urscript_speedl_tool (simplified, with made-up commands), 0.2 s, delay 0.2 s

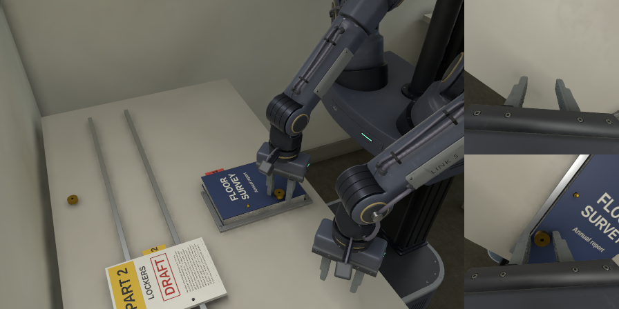R 112 715 703, 0 100 0, -90 0 44, 35. L 197 679 445, 0 100 1, -89 0 46, 46. Base. Camera 1510, 0 65 76, 100 0 0

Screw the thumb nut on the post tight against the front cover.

right: speedl(in_tool([0.000, 0.005, -0.001, -0.01, -0.01, -2.16]), a=5)
right: rq_move(173)
left: speedl(in_tool([0.000, 0.000, 0.000, 0.00, 0.00, 0.00]), a=5)
left: rq_move(149)
set_base([0.000, 0.000, 0.00])
